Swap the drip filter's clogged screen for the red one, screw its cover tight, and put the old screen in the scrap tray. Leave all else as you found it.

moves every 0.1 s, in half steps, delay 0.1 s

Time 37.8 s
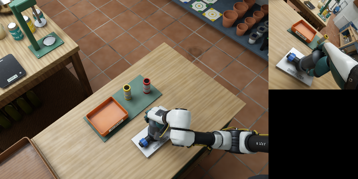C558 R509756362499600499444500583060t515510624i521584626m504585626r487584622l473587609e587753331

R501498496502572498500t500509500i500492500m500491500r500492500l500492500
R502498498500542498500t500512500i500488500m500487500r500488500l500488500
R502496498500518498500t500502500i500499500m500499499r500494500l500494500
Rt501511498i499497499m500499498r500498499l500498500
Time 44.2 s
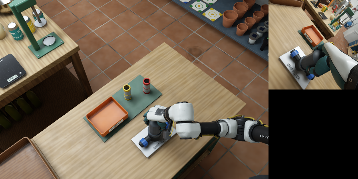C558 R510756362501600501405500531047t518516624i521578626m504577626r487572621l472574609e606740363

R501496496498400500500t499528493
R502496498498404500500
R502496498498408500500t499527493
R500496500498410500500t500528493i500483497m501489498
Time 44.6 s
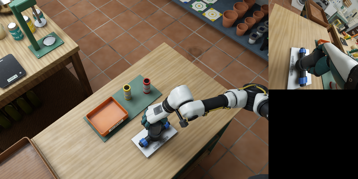C558 R510756362501600501406501466047t516517624i521579626m503578626r487572621l472574609e610721379

R500496500498408500500
R500496500500400500500
R500496500500394500500
R500496500500402498500
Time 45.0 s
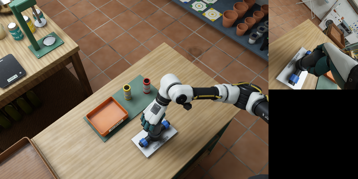C558 R510755362500600501445500417047t516517624i521579626m503578626r487572621l472574609e595726373

R500496498500422498500t500521496i499487498m501492498
R502496498500454498500t500507499i500496499m500497499
R502496498500484500500t500499500i500501500m500501500r500501500l500501500
R502496498500504500500t500497500i500503500m500503500r500504500l500504500
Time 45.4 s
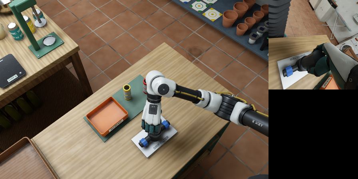C558 R510755362500600500487500401048t516516624i521579625m504579626r487572621l472574609e583728366

R504496497502514500500t499496500i500505500m500505500r500506500l500506500
R502496498502534500500t499492500i500507500m500507500r500510500l500511500
R502498498500554500500t499495500i500503500m500503500l500508500
R504496497500578500500t499498500i500499500r500505500l501503500
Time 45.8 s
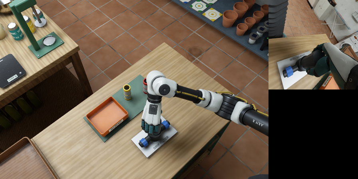C558 R510755362500600500471501404061t516509625i521586626m504585626r487581621l472583609e590727370

R504498497500594500500t500501500l500502500
R503496495500598500500m500499500
R501496494498594502500t500501500
R499496494500590502500
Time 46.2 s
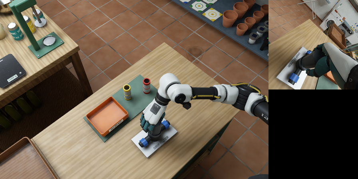C558 R510755362501600500421501438060t515509624i521584626m504585626r487584621l472586609e607720379

R497498494500592502500
R497498494500594502500
R497498496500596502500
R498498498500598500500
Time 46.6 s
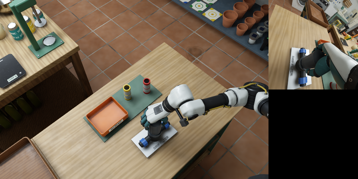C558 R510755362500600500400500496060t515510624i521584626m504584626r487584621l472587609e610731372

R496498499500602500500
R497498496502602498500
R499498494501604496500
R499498494499608496500
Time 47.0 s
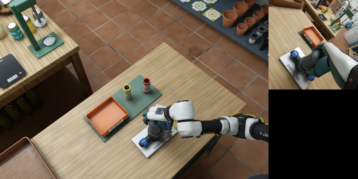C558 R509755362499600499420499560060t515510624i521584626m504584626r487584621l472587609e595752342

R499500496500604498500
R499500496502590498500
R502498498501566496500t500511500i500489500m500489500r500489500l500488500
R501496496501536496500t500512500i500488500m500488500
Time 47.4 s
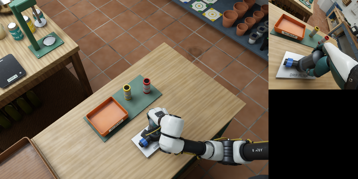C558 R509755362498600500473500596059t515510624i521583626m504584626r487584621l472586609e580752325

R502498498500514498500t500503500i499499500m500499499r500495500l500495500
R501498496500504500500t501513498i499497499m501500498
Rt503526495i499490498m501496498
Rt503532492i500485497m500492498
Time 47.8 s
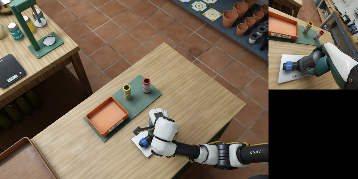C558 R509755362499600500484500599049t515516624i521579625m504579625r487576621l472578609e578751323

Ri499484497
R502496500500496500500t503532491i499480496m500487498r500496500l500496500
R502496500500476500500
R502496500500448500500
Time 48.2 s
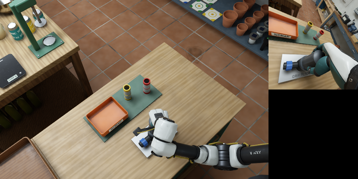C558 R509755361500600500482500598046t515517624i521578625m503579625r487574621l472576609e579752324

R502496500500418500500m501489497
R502496500500398500500
R502496500500390500500
R502496500500392502500t501532492i500483497m500491498
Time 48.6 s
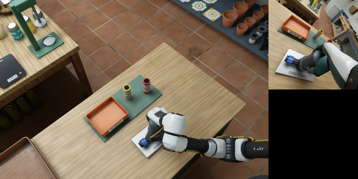C558 R509755362500600500433501574046t516516625i521577625m504578625r487572621l472574609e593752341

R502496500500396502500
R502496498500398500500t500531492i499484497
R502496498500400500500t499530492
R502496498498404500500t499529493i499484497m501491498
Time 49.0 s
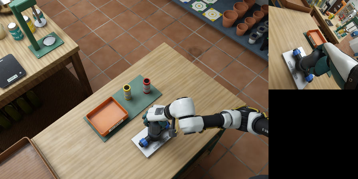C558 R510755362501600500401501513046t517516625i521578625m503578625r487572621l472574609e609733370

R502496498498406500500
R502496500498408500500t498529493
R500496500498410500500
R500496502500406500500
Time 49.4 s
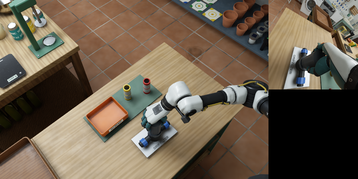C558 R510755362501600500412501453046t516517624i522578625m504579625r487572621l472574609e607720379

R500496500500398500500
R500496500498394500500
R500496500498402500500i499482497m500489498
R500496498498420500500t500522495i499486498m500491498
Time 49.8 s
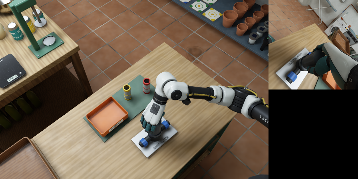C558 R510755362500600500460500408046t515518624i522579625m504579625r487572621l472574609e590727370

R500496498500454500500t500507499i500495500m500497500
R500496498500484500500t500499500i500501500m500501500r500501500l500501500
R502496498502502500500t500497500i500503500m500503500r500504500l500504500
R502496498500512500500t499496500i500505500m500505500r500506500l500506500
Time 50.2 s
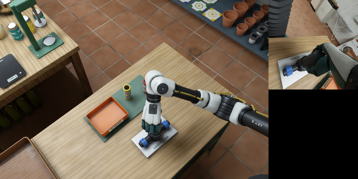C558 R510755362500600500486500401050t517516625i522580626m504580626r487573621l472575609e583727366

R501496496500532500500t499491500i499507500m500507500r500511500l501508500
R501498496500556500500t499494500i499503500m500503500
R504496497502578500500t499498500i499499500m500499500l500504500
R504496497500594500500l500503500
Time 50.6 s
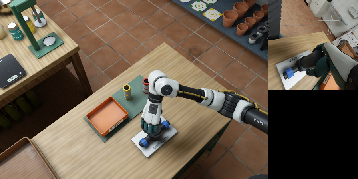C558 R510755362501600500460501408063t515508625i521586626m504586626r487584621l473583609e594726373

R501496496500598502500
R501496494500594502500
R499496492500590502500
R497496492500592502500
